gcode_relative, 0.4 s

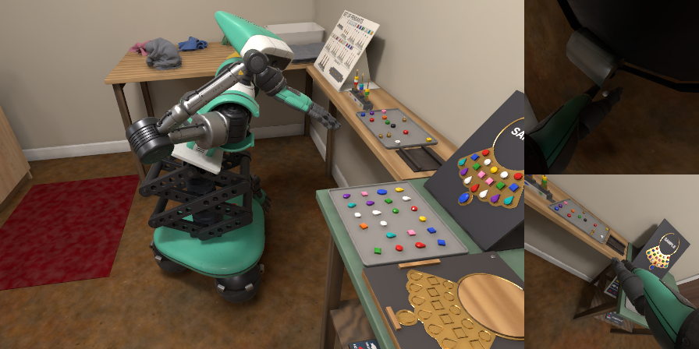R 342 -377 920, 0 1 -100, 100 0 0, 30, tips 55 104 74, 27 143 97, 5 153 102, -18 145 97, -40 123 85. L 164 411 88, -39 69 -61, -66 25 71, 49, tips 69 -87 87, 35 -146 93, 6 -157 97, -23 -148 93, -49 -124 82. Base. Camera 256 -1215 1334, -1 84 -55, 100 -1 -4

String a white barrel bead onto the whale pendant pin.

T1 G91 G1 X0.0 Y0.0 Z0.0 A0.0 B0.0 C0.0 S29.4
T2 G91 G1 X6.7 Y4.1 Z-0.4 A0.0 B0.1 C-3.3 S49.7
M100 (base) 18.9 -13.7 3.4
